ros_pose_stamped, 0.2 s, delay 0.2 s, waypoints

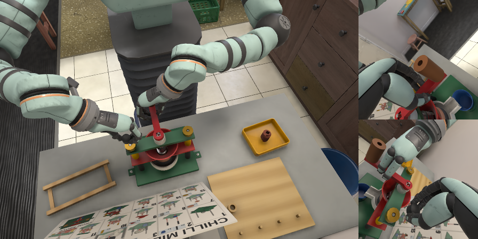R 477 -157 253, 1 0 -100, 25 97 0, 14, tips 13 25 104, 18 52 105, 4 52 105. L 402 -81 215, 1 0 -100, 6 100 0, 13, tips 13 -26 104, 18 -51 105, 3 -51 105. Base. Camera 754 -84 734, -51 11 -85, 25 97 -3
right_pose: {position: {x: 0.4775, y: -0.1572, z: 0.2534}, orientation: {x: 0.128, y: 0.992, z: -0.002, w: 0.003}}
right_gripper: {position: 0.0145}
right_thumb: {thumb_x: 0.0127, thumb_y: 0.0251, thumb_z: 0.1041}
right_index: {index_x: 0.0183, index_y: 0.0519, index_z: 0.1051}
right_middle: {middle_x: 0.0036, middle_y: 0.0523, middle_z: 0.1049}
left_pose: {position: {x: 0.4018, y: -0.0807, z: 0.2146}, orientation: {x: 0.031, y: 1.000, z: 0.002, w: 0.003}}
left_gripper: {position: 0.0126}
left_thumb: {thumb_x: 0.0129, thumb_y: -0.0257, thumb_z: 0.1039}
left_index: {index_x: 0.0175, index_y: -0.0512, index_z: 0.1046}
left_middle: {middle_x: 0.0034, middle_y: -0.0506, middle_z: 0.1049}
base: {forward: 0.0000, left: 0.0000, turn_left: 0.000}

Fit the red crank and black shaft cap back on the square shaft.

right_pose: {position: {x: 0.4687, y: -0.0999, z: 0.2414}, orientation: {x: 0.129, y: 0.992, z: -0.002, w: 0.000}}
right_gripper: {position: 0.0002}
right_thumb: {thumb_x: 0.0138, thumb_y: 0.0362, thumb_z: 0.1010}
right_index: {index_x: 0.0176, index_y: 0.0445, index_z: 0.1029}
right_middle: {middle_x: 0.0038, middle_y: 0.0490, middle_z: 0.1037}
left_pose: {position: {x: 0.4008, y: -0.0805, z: 0.2124}, orientation: {x: 0.029, y: 1.000, z: 0.001, w: 0.003}}
left_gripper: {position: 0.0000}
left_thumb: {thumb_x: 0.0140, thumb_y: -0.0418, thumb_z: 0.0991}
left_index: {index_x: 0.0176, index_y: -0.0422, index_z: 0.1016}
left_middle: {middle_x: 0.0035, middle_y: -0.0448, middle_z: 0.1032}
base: {forward: 0.0001, left: 0.0002, turn_left: 0.000}
